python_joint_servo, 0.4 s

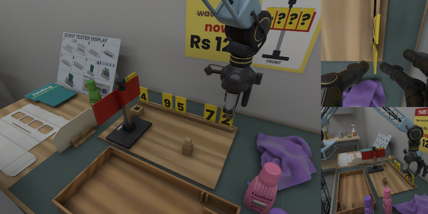R joints 34 52 17 81 -15 46 -26, 804 -310 955, 8 2 -100, 97 21 8, 20, tips 0 -22 176, 30 63 178, 0 20 178, -30 62 178. Torso joints 575. Camera 262 -505 1349, 58 58 -57, 68 -73 -5
arm.servo_j([0.598, 0.900, 0.303, 1.408, -0.263, 0.808, -0.449])
arm.gripper.move(0.020)
arm.move_thumb(0.000, -0.022, 0.176)
arm.move_index(0.030, 0.063, 0.178)
arm.move_middle(0.000, 0.020, 0.178)
arm.move_ring(-0.030, 0.062, 0.178)
torso.move(0.575)

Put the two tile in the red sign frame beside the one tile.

arm.servo_j([0.599, 0.899, 0.303, 1.409, -0.263, 0.806, -0.449])
arm.gripper.move(0.000)
arm.move_thumb(0.000, -0.011, 0.175)
arm.move_middle(0.000, 0.009, 0.174)
arm.move_ring(-0.030, 0.063, 0.178)
